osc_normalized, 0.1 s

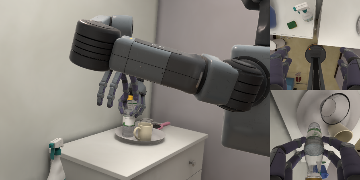R 755 -425 132, 3 36 -93, -100 8 0, 45, tips 23 -35 175, 22 29 175, -22 27 175, -22 -32 175. L 534 32 305, 0 0 -100, 0 -100 0, 151, tips 22 88 176, 22 -88 176, -22 -88 176, -22 88 176. Camera -120 1051 544, 49 -85 -16, -86 -51 6

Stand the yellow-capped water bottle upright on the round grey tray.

[0.000, 0.002, -0.003, 0.000, 0.000, 0.000, 0.60, 0.000, -0.044, 0.011, 0.000, 0.059, 0.019, 0.000, 0.056, 0.019, 0.000, -0.065, 0.020, 0.000, 0.000, 0.000, 0.000, 0.000, 0.000, -1.00, 0.000, 0.000, 0.000, 0.000, 0.000, 0.000, 0.000, 0.000, 0.000, 0.000, 0.000, 0.000]
